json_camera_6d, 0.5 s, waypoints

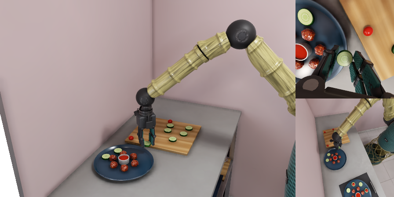R -5 204 1456, 2 91 41, 94 -16 30, 38. Base. Camera 1659, -1 -91 -41
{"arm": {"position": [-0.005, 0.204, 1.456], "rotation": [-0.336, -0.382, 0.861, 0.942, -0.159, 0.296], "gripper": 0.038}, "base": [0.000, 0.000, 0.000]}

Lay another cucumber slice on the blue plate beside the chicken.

{"arm": {"position": [-0.062, 0.264, 1.337], "rotation": [-0.336, -0.380, 0.862, 0.942, -0.155, 0.298], "gripper": 0.036}, "base": [0.000, 0.000, 0.000]}
